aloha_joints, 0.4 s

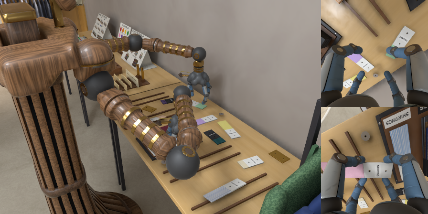R joints 79 72 -102 140 69 -97 41, 436 -305 82, 0 0 -100, 93 36 0, 80, tips 0 -50 178, 49 -1 178, -1 50 178, -50 0 179. L joints 18 84 -93 78 84 -86 -33, 763 7 115, 0 0 -100, 4 100 0, 100, tips 0 60 178, 60 0 179, 0 -60 179, -60 0 179. Torso joints 345. Base. Camera -183 -1224 928, 42 76 -49, 86 -50 -4
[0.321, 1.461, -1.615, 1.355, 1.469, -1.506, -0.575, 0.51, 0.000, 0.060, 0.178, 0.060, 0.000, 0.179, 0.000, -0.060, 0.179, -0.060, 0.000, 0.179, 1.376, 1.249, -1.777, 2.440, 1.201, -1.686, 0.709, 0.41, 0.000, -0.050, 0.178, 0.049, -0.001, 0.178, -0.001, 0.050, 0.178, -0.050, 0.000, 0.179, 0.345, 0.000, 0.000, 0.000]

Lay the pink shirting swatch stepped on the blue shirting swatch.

[0.322, 1.462, -1.614, 1.358, 1.470, -1.507, -0.573, 0.51, 0.000, 0.059, 0.178, 0.060, 0.000, 0.179, 0.000, -0.060, 0.178, -0.061, 0.000, 0.179, 1.159, 1.219, -1.632, 2.356, 1.274, -1.774, 1.404, 0.33, 0.000, -0.045, 0.177, 0.041, 0.001, 0.176, 0.003, 0.043, 0.177, -0.041, -0.005, 0.176, 0.344, 0.000, 0.000, 0.000]
